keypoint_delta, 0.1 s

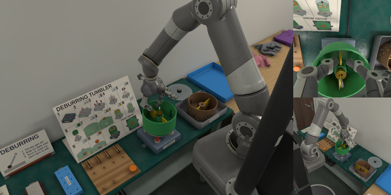R 31 814 916, 7 100 7, 79 -10 60, 18, tips 0 -22 176, 30 123 158, 0 19 178, -30 119 162. Base. Camera 1812, 0 64 77, 100 1 0

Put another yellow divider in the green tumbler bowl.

R505467502497500496503499502t500500500i500501499m500500500r500503497 B500500500
